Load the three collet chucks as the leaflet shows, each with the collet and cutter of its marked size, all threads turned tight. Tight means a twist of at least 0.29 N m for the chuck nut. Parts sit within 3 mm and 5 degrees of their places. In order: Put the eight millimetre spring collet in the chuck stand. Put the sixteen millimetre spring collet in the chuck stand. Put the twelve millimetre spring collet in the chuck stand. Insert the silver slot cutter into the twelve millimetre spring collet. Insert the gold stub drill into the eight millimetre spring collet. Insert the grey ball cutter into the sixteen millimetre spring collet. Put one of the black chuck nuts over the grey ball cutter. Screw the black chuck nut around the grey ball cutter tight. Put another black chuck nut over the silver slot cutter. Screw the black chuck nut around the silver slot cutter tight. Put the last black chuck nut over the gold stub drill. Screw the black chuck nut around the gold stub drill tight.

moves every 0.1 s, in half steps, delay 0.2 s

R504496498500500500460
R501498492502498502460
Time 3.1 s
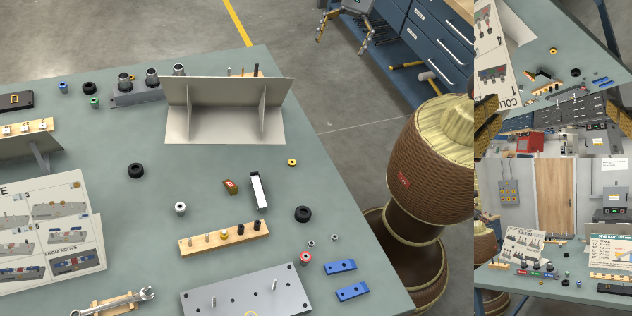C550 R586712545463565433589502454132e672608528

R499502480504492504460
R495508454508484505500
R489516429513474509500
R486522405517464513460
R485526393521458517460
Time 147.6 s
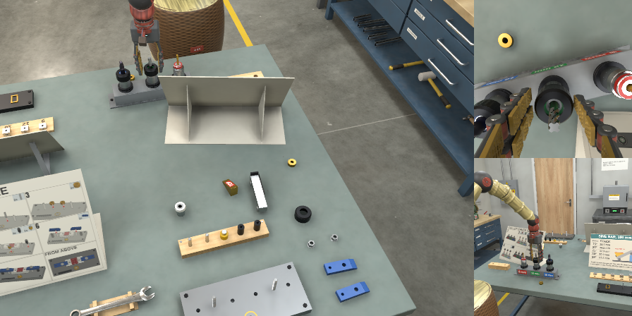C550 R431757573500600500600500510057e442621653

R500496502500380500500
R500496504500378500500
R502496504500378500500
R502496504500378500500
R502496502500380500500
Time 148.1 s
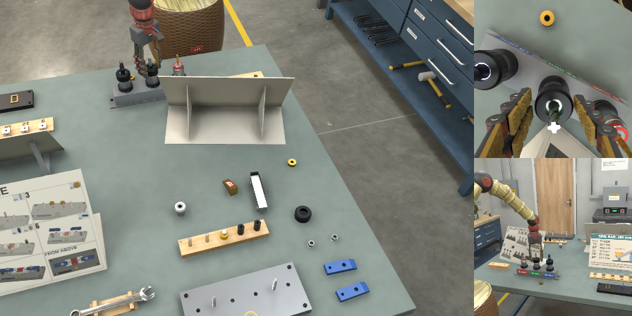C550 R431757573500600500559500581057e442621653

R500496502500380500500
R500496502500380500500
R500496504500378500500
R500496504500378500500
R500496504498378500500
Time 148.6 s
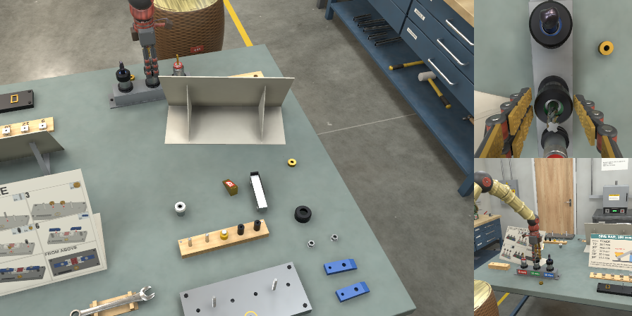C550 R431757573500600500459500591057e442621653

R502498502498380500500
R502498502500380502500
R502496502500378502500
R500496502500378502500
R500496504500380500500
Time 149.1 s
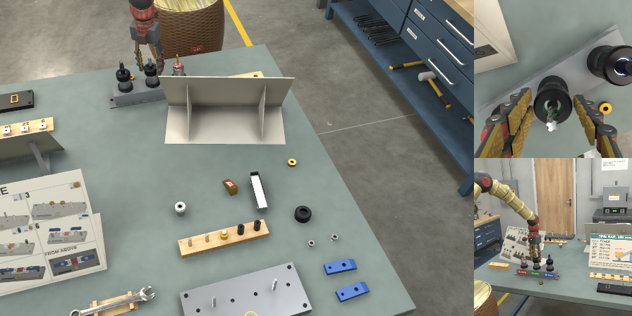C550 R431757573500600500400500508057e442621653

R500496504500380500500
R502496502500378500500
R502496502500378502500
R502496502500378502500
R500496504500380500500
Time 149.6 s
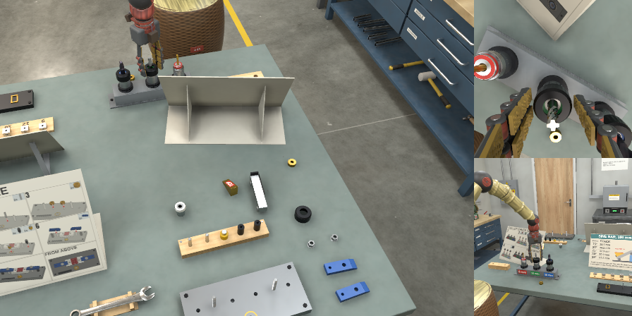C550 R431757573500600500444500417057e442621653

R500496504500380500500
R500498504500386500479
R502498502500426500500
R502496502500470500500
hold
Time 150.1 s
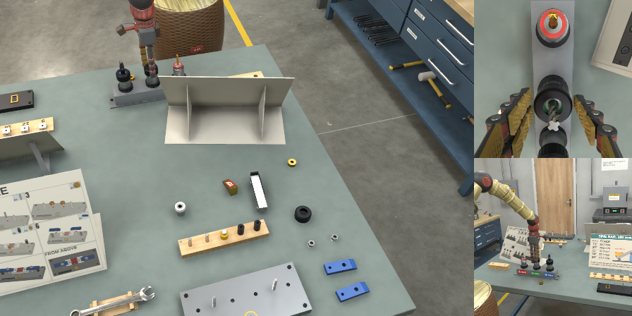C550 R431757573500600500542500409057e442621653

hold
hold
hold
hold
hold
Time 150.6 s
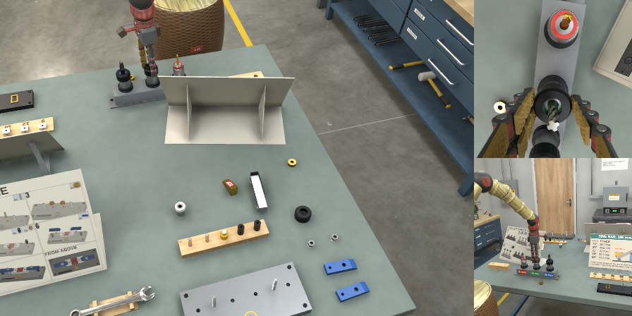C550 R431756573500600501546501411048e442621653

hold
R500498504498546500500
R500496504498594500500
R500496504498620500500
R500496504498620498500
